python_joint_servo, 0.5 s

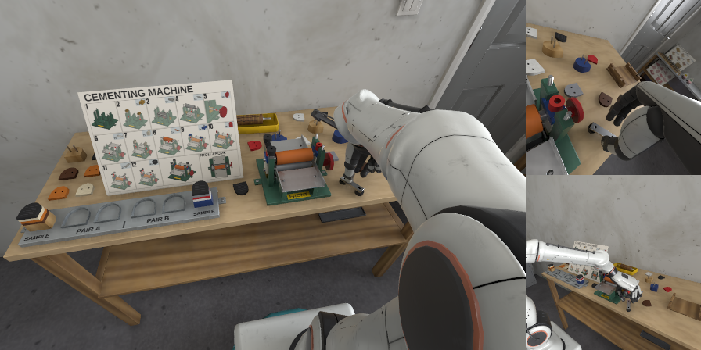R joints 19 -12 127 -48 48 50, 480 -216 66, 0 1 -100, 51 -86 -1, 33, tips 22 39 177, 33 94 178, 9 94 178, -14 57 94, -31 55 85. Torso joints 320. Base. Head -10 46. Camera 20 142 588, 69 -12 -72, -17 -99 0
arm.servo_j([0.331, -0.212, 2.214, -0.838, 0.846, 0.869])
arm.gripper.move(0.033)
arm.move_thumb(0.022, 0.039, 0.177)
arm.move_index(0.033, 0.094, 0.178)
arm.move_middle(0.009, 0.094, 0.178)
arm.move_ring(-0.014, 0.057, 0.094)
arm.move_little(-0.031, 0.055, 0.085)
torso.move(0.320)
base.move(0.000, 0.000, 0.000)
head.move(-0.170, 0.799)

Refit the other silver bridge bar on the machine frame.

arm.servo_j([0.330, -0.213, 2.224, -0.845, 0.829, 0.891])
arm.move_ring(-0.014, 0.057, 0.093)
arm.move_little(-0.030, 0.055, 0.085)
head.move(-0.167, 0.799)
